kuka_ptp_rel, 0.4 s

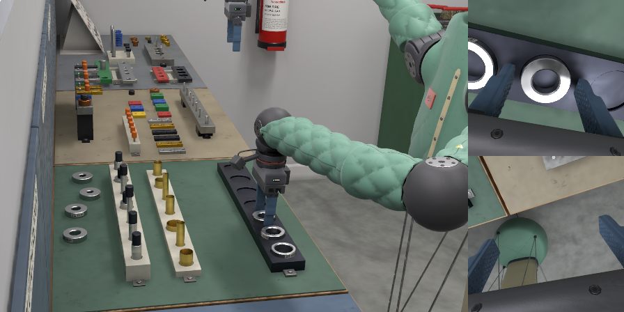R joints -19 124 27 118 -60 79 -142, 623 -401 305, 0 0 -100, 0 -100 0, 110. L joints 89 53 -96 126 -98 84 -101, 620 184 38, 5 0 -100, 9 -100 0, 66. Torso joints 607. Base. Camera 922 1613 737, -15 -92 -36, -99 14 5

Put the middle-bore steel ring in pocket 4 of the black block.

R: PTP_REL {A1 -0.16, A2 0.00, A3 -0.05, A4 0.03, A5 -0.11, A6 -0.16, A7 0.02}
L: PTP_REL {A1 2.30, A2 -1.33, A3 1.23, A4 -4.82, A5 3.31, A6 1.30, A7 -3.79}
SET_torso({t1 1.7})
